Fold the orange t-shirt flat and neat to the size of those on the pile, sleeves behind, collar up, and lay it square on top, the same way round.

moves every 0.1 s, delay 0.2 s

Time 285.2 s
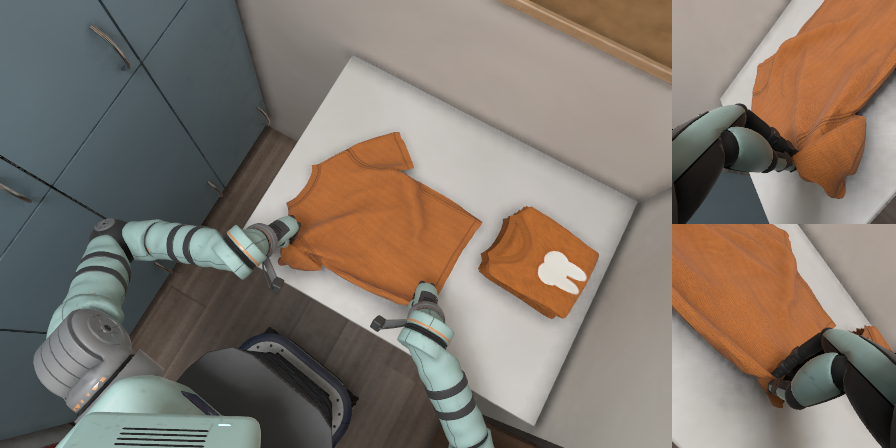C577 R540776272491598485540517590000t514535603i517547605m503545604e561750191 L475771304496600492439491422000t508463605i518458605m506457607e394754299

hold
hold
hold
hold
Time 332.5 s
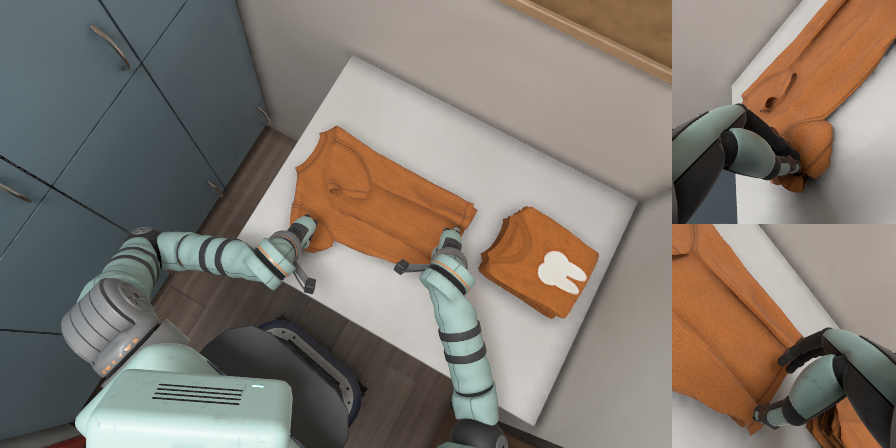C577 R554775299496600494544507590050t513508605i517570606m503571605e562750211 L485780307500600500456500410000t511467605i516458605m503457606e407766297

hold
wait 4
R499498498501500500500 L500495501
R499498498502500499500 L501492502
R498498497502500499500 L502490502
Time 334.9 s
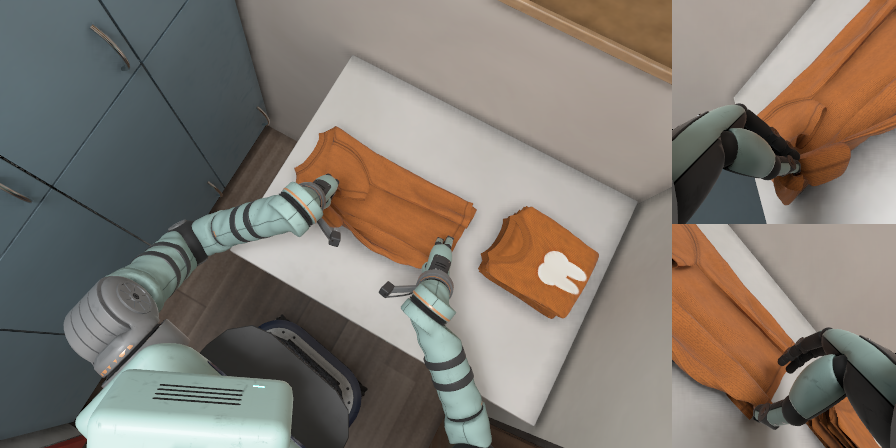C577 R550774294507599513543485589050t513508605i517570606m503571605e560756200 L496766324493599488455486412000t511467605i516459605m503457606e430762303

R497501496504500498500 L508505514497500502500
R497501496504500498500 L507507514497500502500
R497501496504500498500 L507508513497500501500
R497501496503500498500 L507508511497500501500
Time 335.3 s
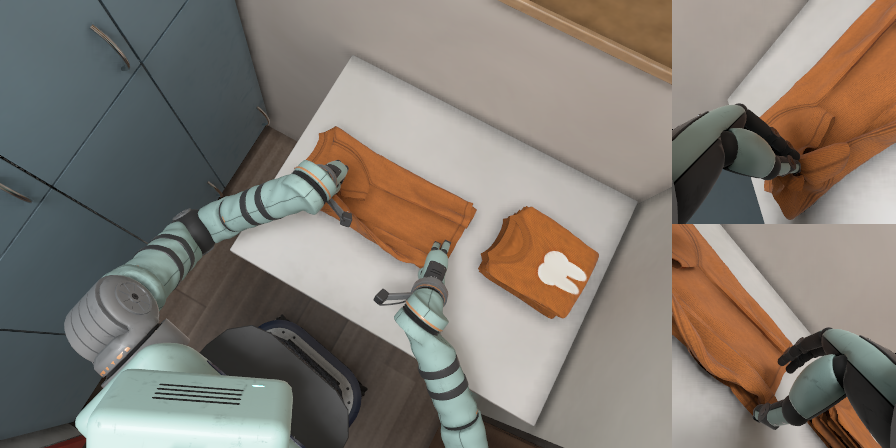C577 R548775293510598518543479588050t513508605i517570606m503571605e559758196 L500768330490598483456480413000t511467605i516459605m503457606e432759307

R497501496503500498500 L506507510498500501500
R497501496503500498500 L505507509498500501500
R498501496503500498500 L505507509498500501500
R498501497503500498500 L504508508498500501500
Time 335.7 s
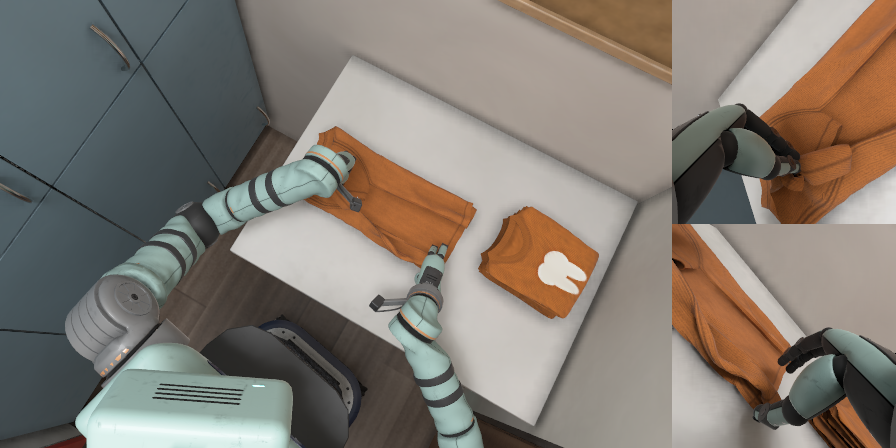C577 R547776291513596523542473587050t513508605i517570606m503571605e558759193 L503773336487597478456475414000t511467605i516459605m503457606e434757309

R498501497503500499500 L503508506498500501500
R498501497502500499500 L503507505
R498501497502500499500 L503506505499500501500
R498501498502500499500 L502505504
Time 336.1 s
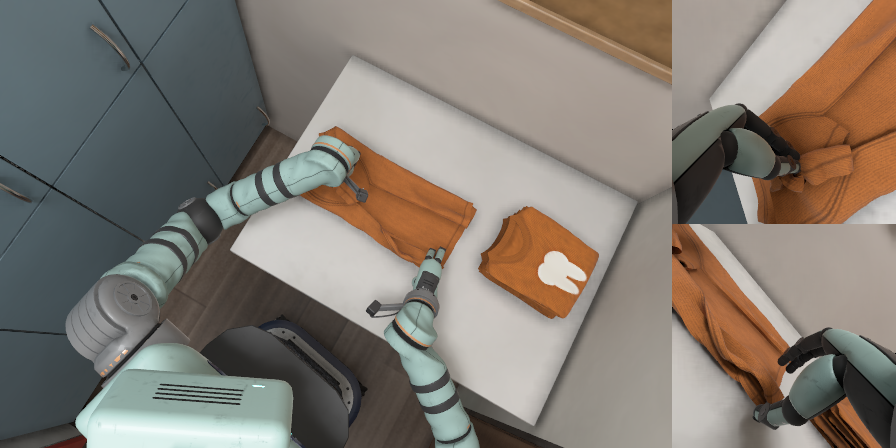C577 R547777290516595527542469585050t513508605i517570606m503571605e558760191 L505777339485596475457471415000t511467605i516459605m503457606e435756310

L502504502499500500500
R499499499501500499500
L500499500
hold
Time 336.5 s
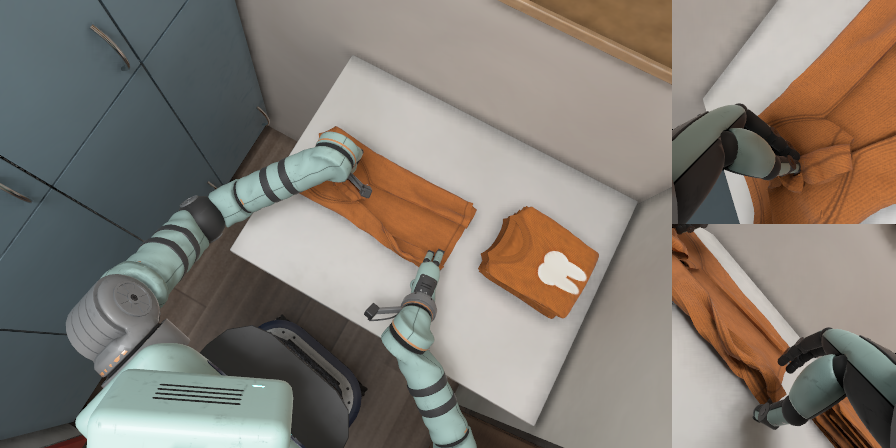C577 R547778290517594529541466585050t513508605i517570606m503571605e557761190 L506779341484595473457469415000t511467605i516459605m503457606e436755310

hold
R500499499
R499498499499499500500t500495500i500505500m500505500
R497497501497498500500t500492500i500508500m500508500
R496496502496497500500
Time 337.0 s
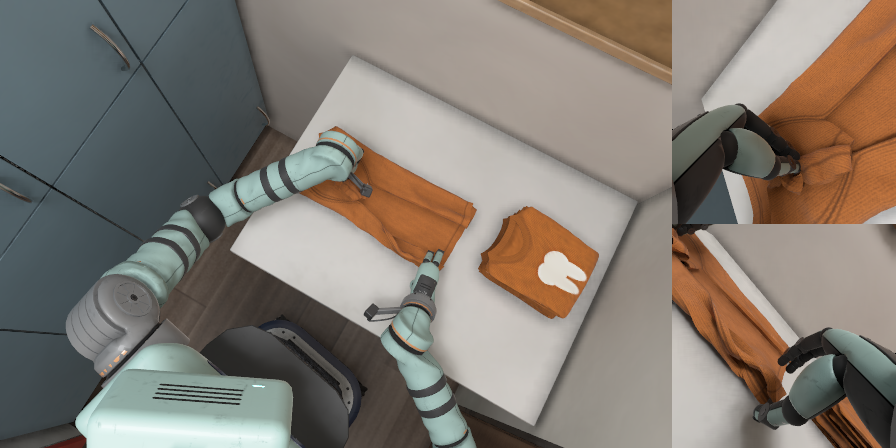C577 R546778290517594529540466585052t513507605i517571606m503572605e557760190 L507779341485595473457469415000t511467605i516459605m503457606e436755310

R496495502496496501500
R495495502495496501500
R495495503494496500500
R494495504493495500500
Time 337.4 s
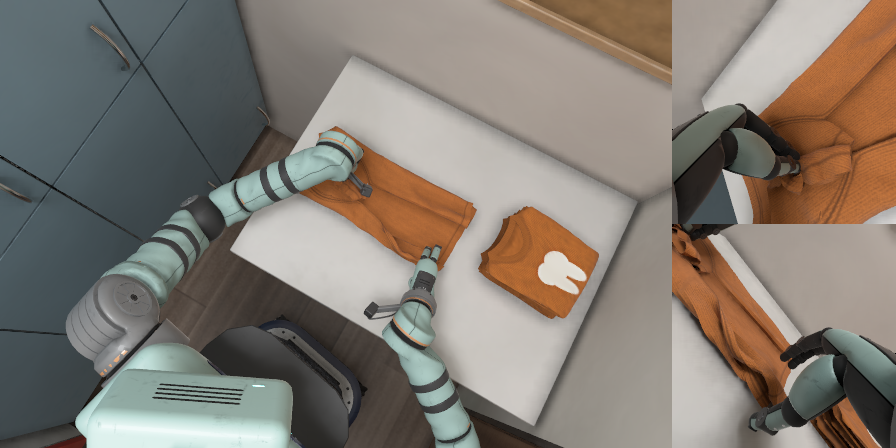C577 R545777291515596524536472589065t513501605i518578606m503579605e559759193 L507779341485595473457469415000t511467605i516459605m503457606e436755310

R494495504492494501500
R494495503492494501500
R494495503492494500500
R494495504491493500500e506489517
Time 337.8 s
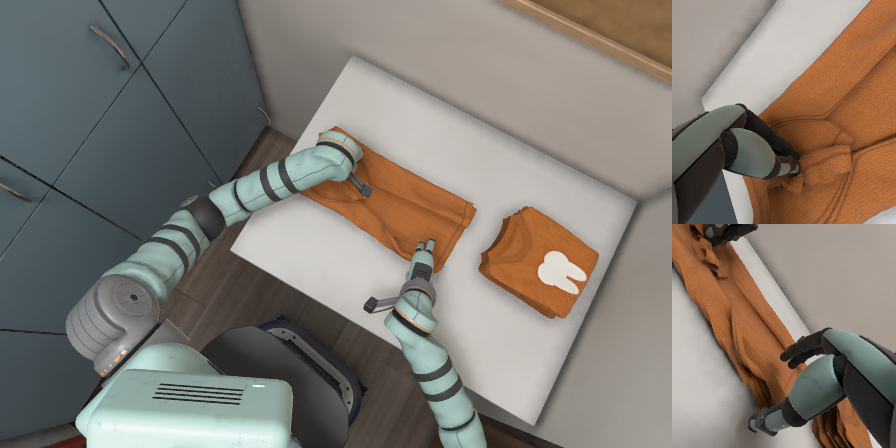C577 R542775293513598513528483594066t513500605i518578606m503579605e560756199 L507779341485595473457469415000t511467605i516459605m503457606e436755310

R494495504490493501500e506488518
R494496503490493501500e504489518
R494496503490492501500
R495496503490492501500
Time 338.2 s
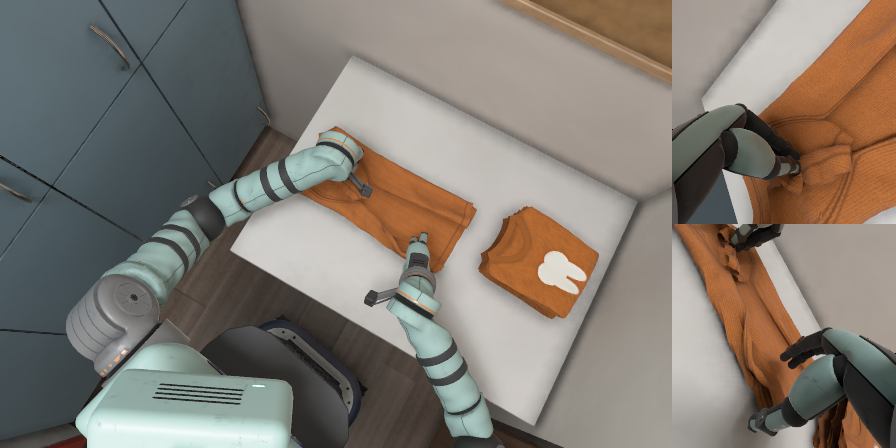C577 R540774294511599500518498598066t513500605i518578606m503579605e562752207 L507780341485595473457469415000t511467605i516459605m503457606e436755310

R496496503490492501500
R496497503489492501500
R496498502489491500500
R497498501490491501500
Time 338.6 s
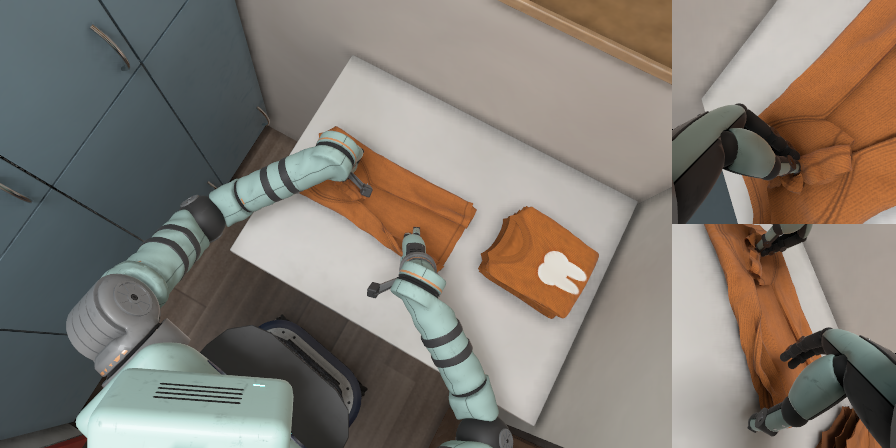C577 R538773295510598485505514599066t513500605i518578606m503579605e563747215 L507779341485595473457469415000t511467605i516459605m503457606e436755310

R499498501491490503500
R499499499494488504500
R499499497498485506500
R499500495500484508500
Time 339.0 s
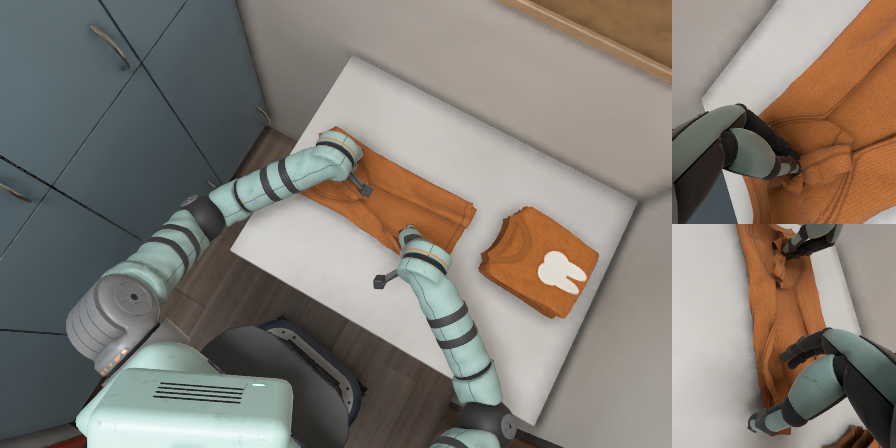C577 R537773296511596474488527596066t513500605i518578606m503579605e564743219 L506780341485595473457469415000t511467605i516459605m503457606e436755310

R499502494501484509500
R499502494501485509500
R499503494500485508500
R499503494500486508500
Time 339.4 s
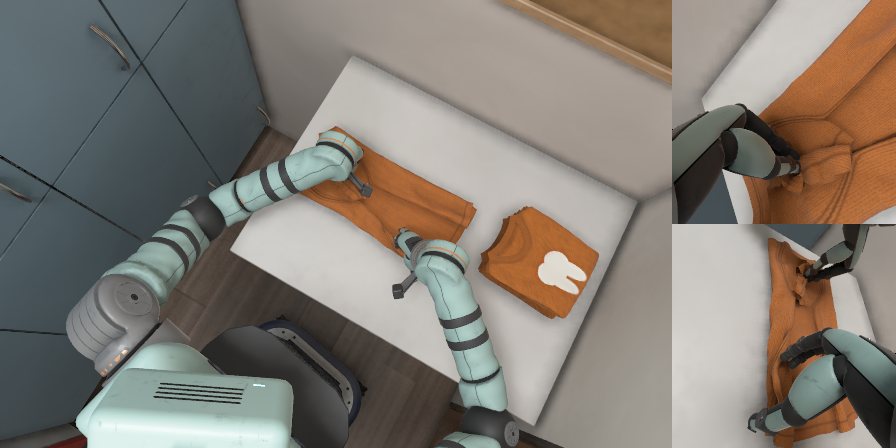C577 R537775294504597477462523590066t513500605i518578606m503579605e565744216 L507779341485595473457469415000t511467605i516459605m503457606e436755310

R499503495501487507500
R499502496501488506500
R500503496502489505500
R500503496503491504500
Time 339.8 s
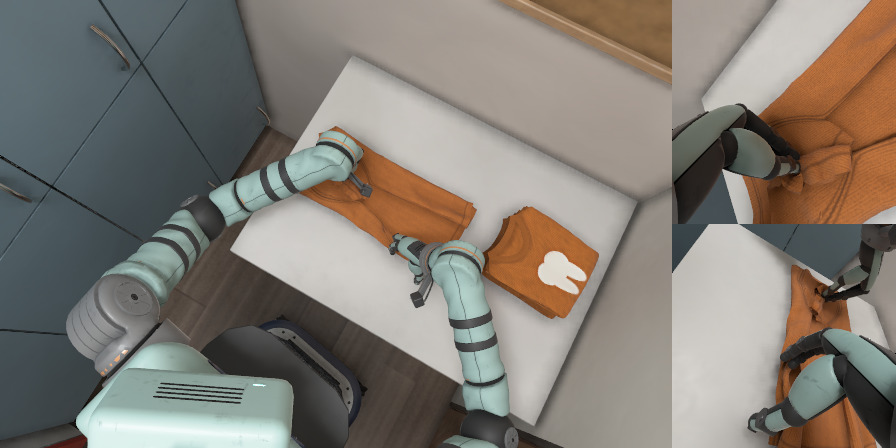C577 R536776292498597478442517580066t513500605i518578606m503579605e564745214 L507779341485595473457469415000t511467605i516459605m503457606e436755310

R500503497503492504500
R500504497503493503500
R500504497502494503500
R501503497502494503500
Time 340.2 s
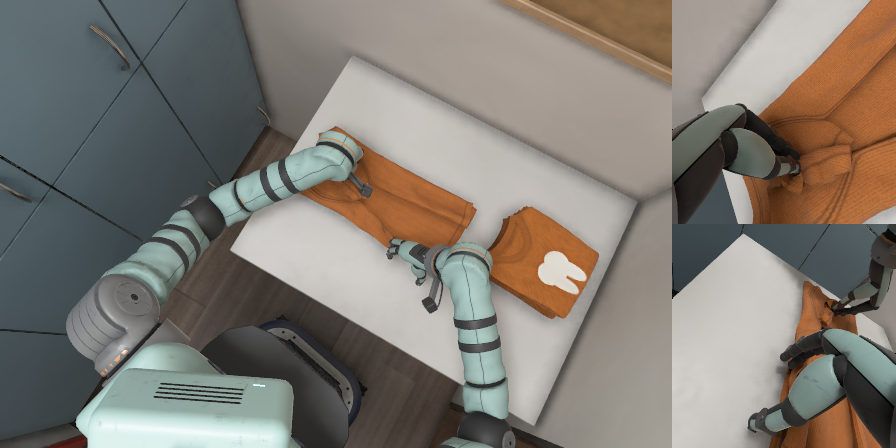C577 R536779291495598482432510572066t513500605i518578606m503579605e563747213 L507779341485595473457469415000t511467605i516459605m503457606e436755310

R501502497502494503500e495505500
R501502498502495502500
R500502498502496502500
R500502498501497501500
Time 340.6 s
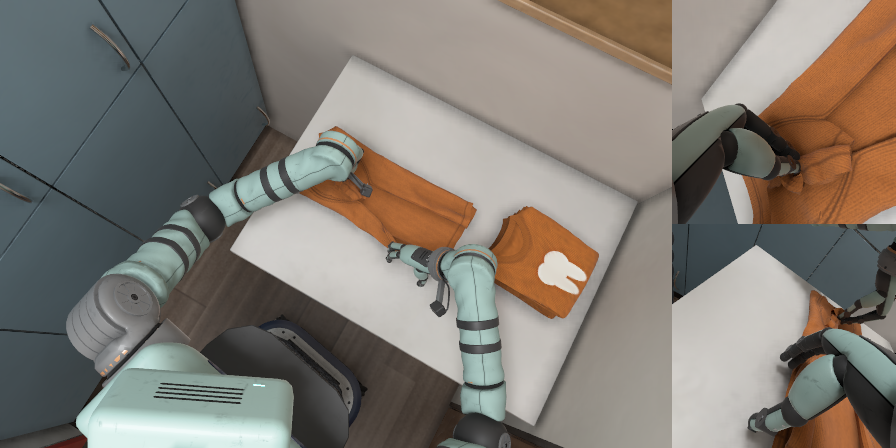C577 R537780290492598484425505566066t513500605i518578606m503579605e562749212 L507779341485595473457469415000t511467605i516459605m503457606e436755310

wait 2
R499498499
hold
R500498500
R501499502501500500500
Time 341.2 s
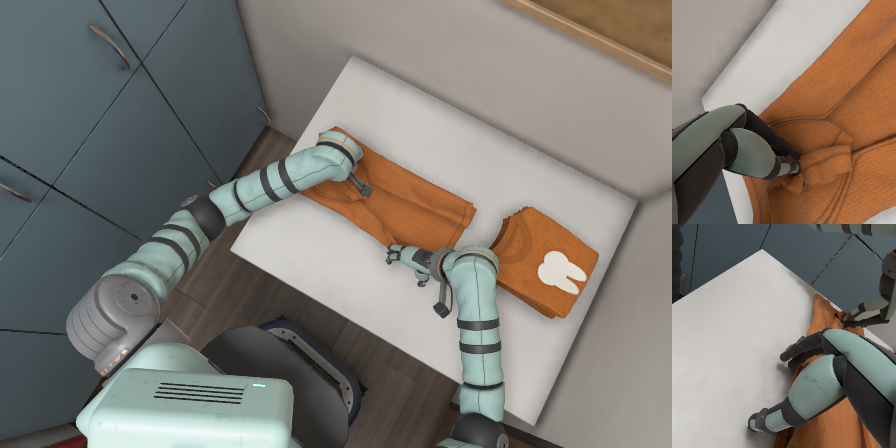C577 R537781290492599485423503564066t513500605i518578606m503579605e562750212 L507779341485595473457469415000t511467605i516459605m503457606e436755310

R502499504501499500500
R503499505501499499500
R503499506502500499500
R504498507503499499500
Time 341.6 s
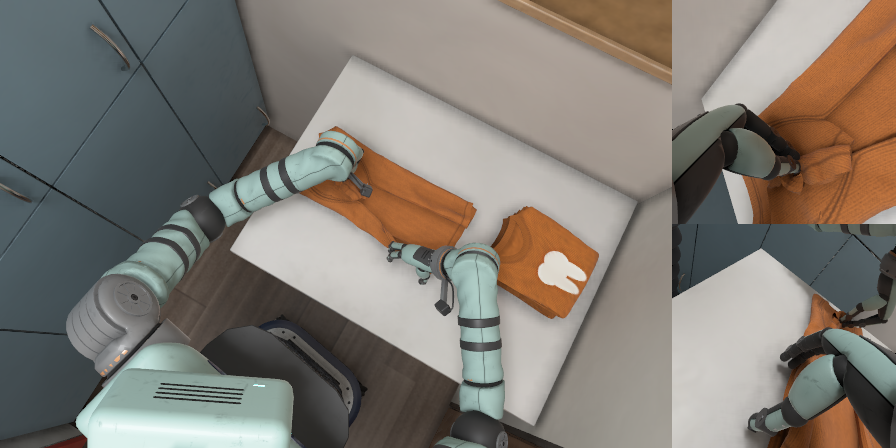C577 R538781292492599486423503563066t513500605i518578606m503579605e561749214 L507779341485595473457469415000t511467605i516459605m503457606e436755310

R504498507
R504498508502499499500
R505498509503500498500
R505498509503500498500
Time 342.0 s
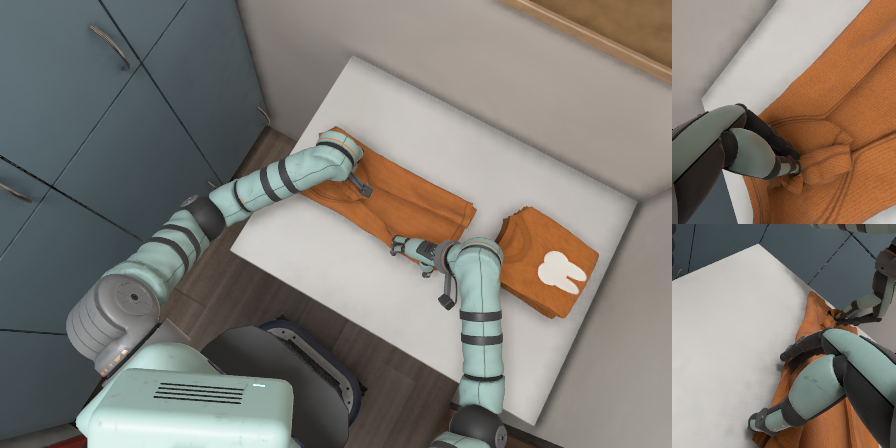C577 R540781296493599489422502563066t513500605i518578606m503579605e561748216 L507779341485595473457469415000t511467605i516459605m503457606e436755310

R505498508502499499500
R505498508502499499500
R504498507503500498500
R503498506
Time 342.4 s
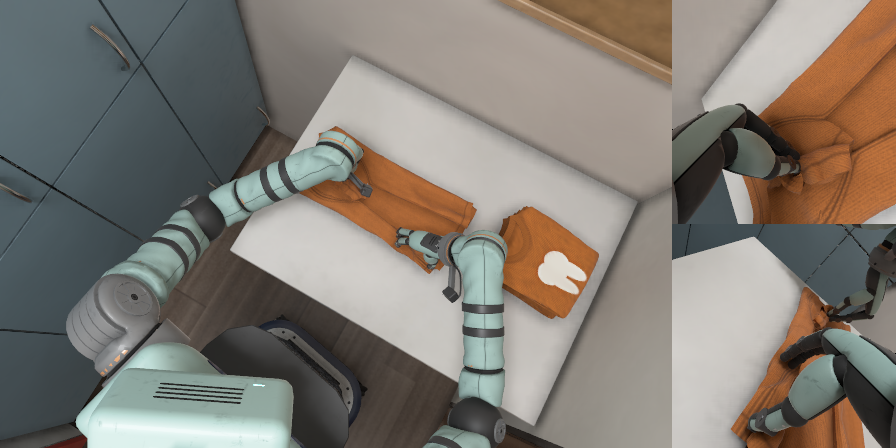C577 R543781300495600492421501562066t513500605i518578606m503579605e560747219 L507779341485595473457469415000t511467605i516459605m503457606e436755310

R503498505502499499500
R503498505
R502498503
hold
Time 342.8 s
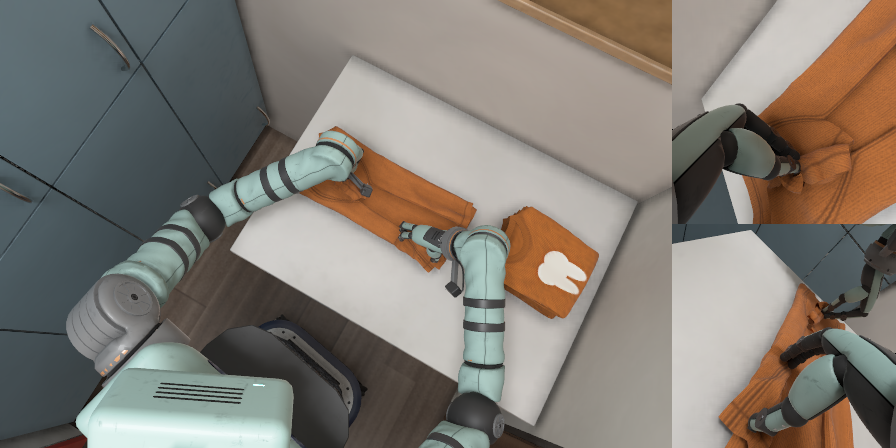C577 R544781303497600495421501561066t513500605i518578606m503579605e559746221 L507779341485595473457469415000t511467605i516459605m503457606e436755310

hold
R500498500501500500500
R502498502
R502498504501500500500
R502499505502499500500
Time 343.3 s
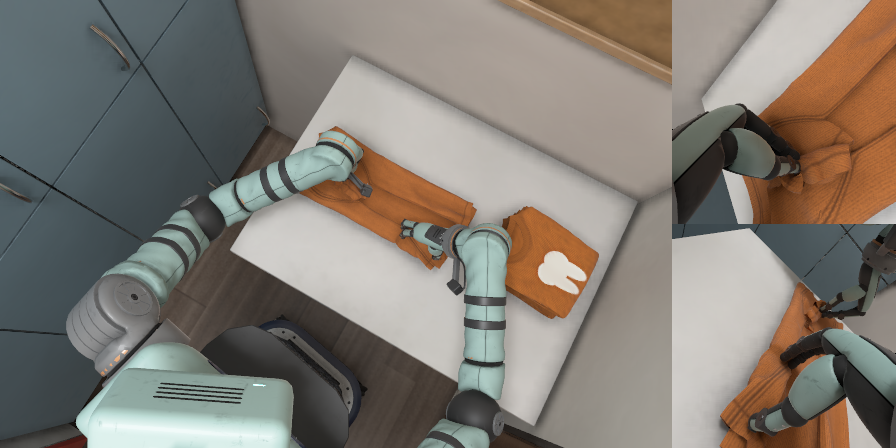C577 R545781304497600496421500561066t513500605i518578606m503579605e559745222 L506779341485595473457469415000t511467605i516459605m503457606e436755310

R503499506502499500500
R504498506502499500500
R504498506502499500500
R504499506502499500500
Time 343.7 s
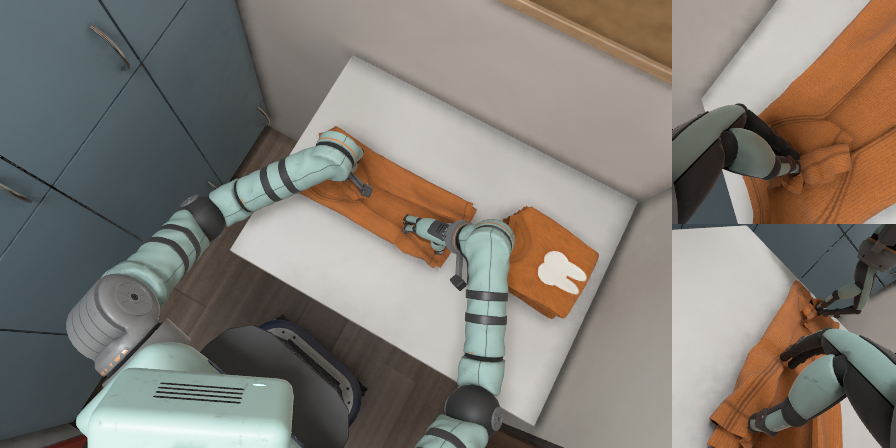C577 R546781307497600498420498560066t513500605i518578606m503579605e558744224 L507779341485595473457469415000t511467605i516459605m503457606e436755310

R503498506
R503498505502499499500
R503498504
R502498502501500500500
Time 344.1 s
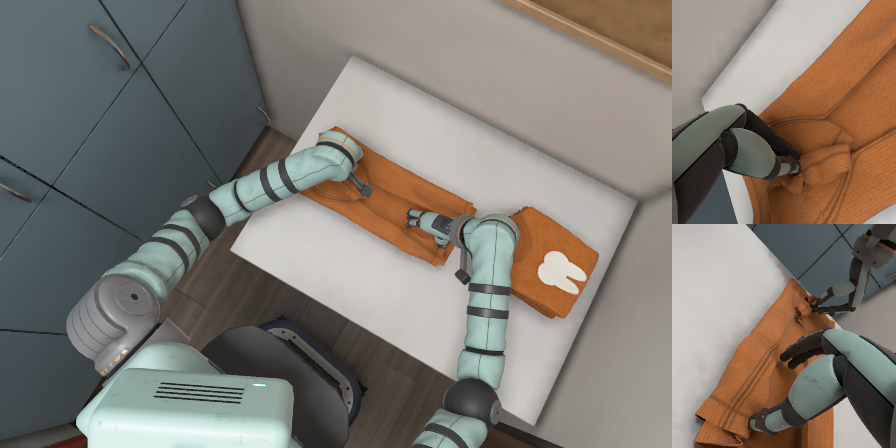C577 R548781310497600501419497559066t513500605i518578606m503579605e557742227 L507779341485595473457469415000t511467605i516459605m503457606e436755310

hold
hold
hold
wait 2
R499496498500499500500t500502500i500499500m500498500
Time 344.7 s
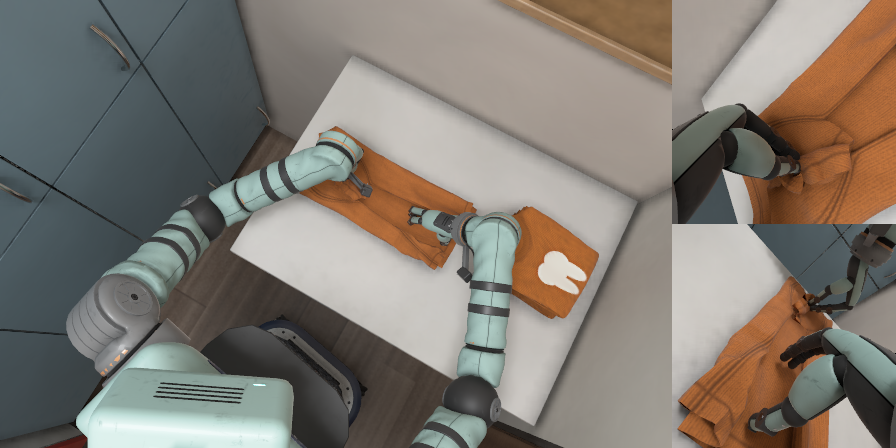C577 R549781311497600501419497559066t513500605i518578606m503579605e557742228 L506779341485595473457469415000t511467605i516459605m503457606e436755310

R499493496500499499500t500508500i500493500m500492500
R500491493499498498500t500512500i500489500m500488500
R499492491499498498500t500512500i500490500m500488500
R498494491499499499500t500511500i500490500m500490500
R497496489499499500500t500503500i500495500m500495500
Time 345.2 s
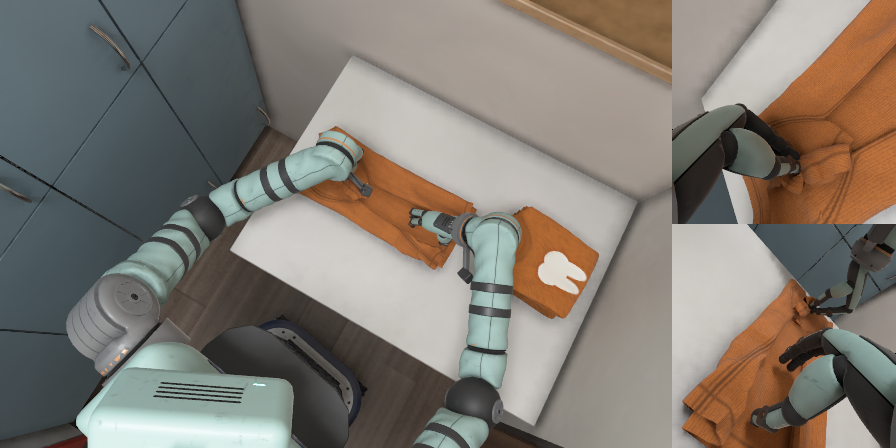C577 R549779309499600501418499557049t513508605i517570606m503570605e559742226 L507779341485595473457469415000t511467605i516459605m503457606e436755310

R496497487498499501500t500502500i500495500m500496500
R494498485m500499500
R493499483498500501500t500507499i500494499m500497499
R493499482497500501500t500501500i500498500m500499500
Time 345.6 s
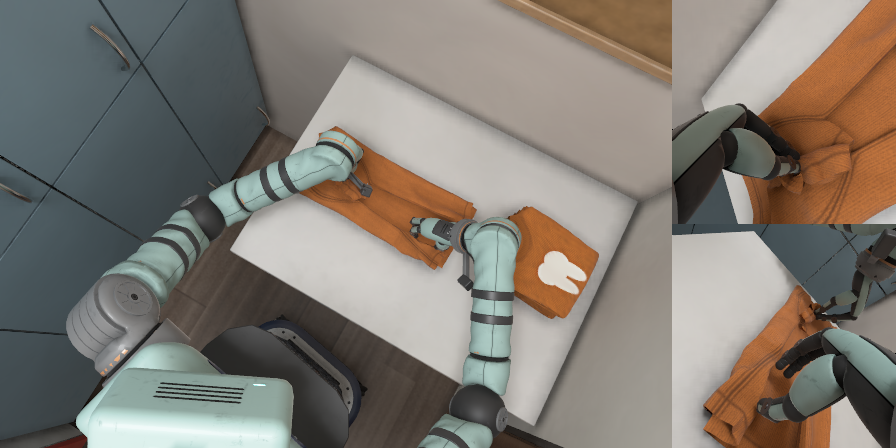C577 R547778304499600499417500556036t513515605i517563606m503562605e561744222 L507779341485595473457469415000t511467605i516459605m503457606e436755310

R493498483498500501500t500501500i500501500
R494499485498500502500i500502500
R494499487m500501500
R495500488
